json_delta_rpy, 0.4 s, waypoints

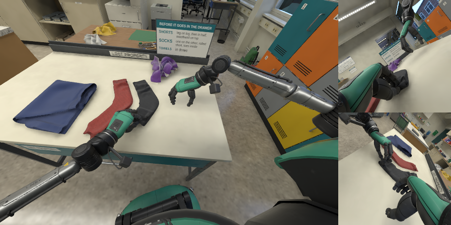R 478 -202 850, -1 -1 -100, 46 89 -1, 54, tips 15 12 125, 21 81 125, 4 81 125, -13 82 122, -27 83 110. L 464 4 804, 49 -42 -76, -59 49 -64, 5, tips 15 -37 125, 21 -56 126, 4 -56 126, -13 -58 122, -28 -60 109. Base. Head -17 41. Camera 162 -25 1227, 58 -22 -79, -29 -96 6

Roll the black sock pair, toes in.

{"right": {"middle": {"middle_x": 0.0, "middle_y": 0.1, "middle_z": 0.0}, "little": {"little_x": 0.1, "little_y": 0.2, "little_z": 0.0}}, "left": {"position": {"x": 1.7, "y": -2.0, "z": -2.9}, "grip": 0.00, "thumb": {"thumb_x": -0.1, "thumb_y": -1.9, "thumb_z": -0.5}, "index": {"index_x": 0.4, "index_y": 5.8, "index_z": -0.5}, "middle": {"middle_x": -0.1, "middle_y": 8.6, "middle_z": 0.2}, "ring": {"ring_x": -0.1, "ring_y": 9.7, "ring_z": 0.2}, "little": {"little_x": 0.8, "little_y": 9.7, "little_z": 0.1}}}
